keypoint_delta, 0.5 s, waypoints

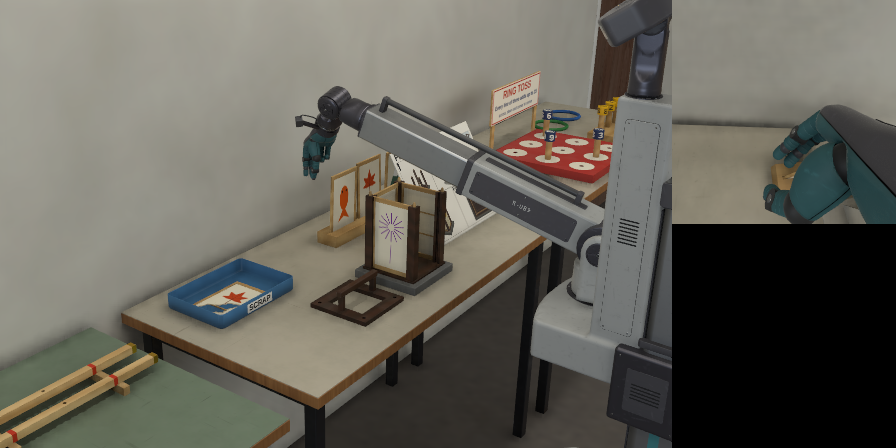R -69 788 2246, -8 98 -17, -30 14 95, 28, tips 15 26 122, 23 69 123, 6 69 123, -8 32 78, -18 32 70. Base. Camera 1820, 0 38 92, 100 0 0

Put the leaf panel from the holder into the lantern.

R500500500499501504501499495t500500500i501500500m500500500r500500499l500500500 B515354501
